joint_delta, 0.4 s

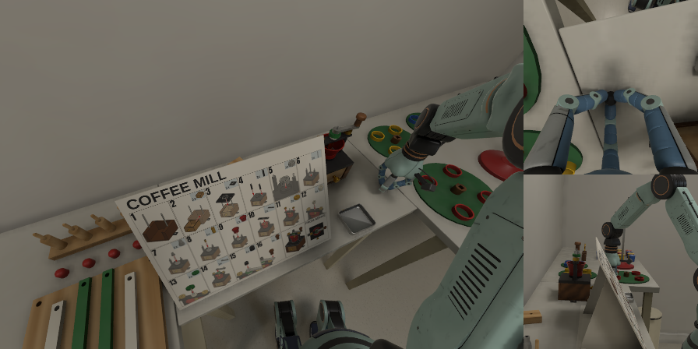R joints 25 20 102 6 50 -102, 421 -203 18, -1 0 -100, 29 96 0, 12, tips 0 -14 146, 12 7 146, -13 7 146. Torso joints 195. Camera 52 209 557, 61 0 -79, -1 -100 0

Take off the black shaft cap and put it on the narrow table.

R501495498500507500511t500492501i507504501m494504501
